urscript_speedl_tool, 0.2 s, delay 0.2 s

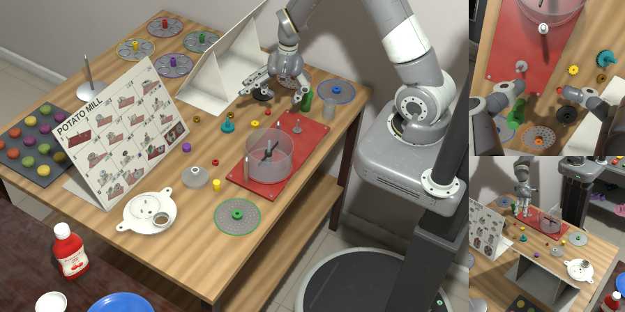R 153 1222 1444, -6 99 -9, -97 -4 22, 54, tips 0 -45 171, 30 125 157, 0 32 161, -30 125 157. Camera 1373, 0 72 69, 100 0 0

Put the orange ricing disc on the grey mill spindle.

speedl(in_tool([-0.120, -0.006, 0.002, 0.00, -0.03, 0.04]), a=5)
rq_move(180)
set_thumb([0.000, -0.040, 0.040])
set_index([0.000, 0.000, -0.005])
set_middle([0.000, -0.002, 0.001])
set_ring([0.000, 0.005, 0.000])
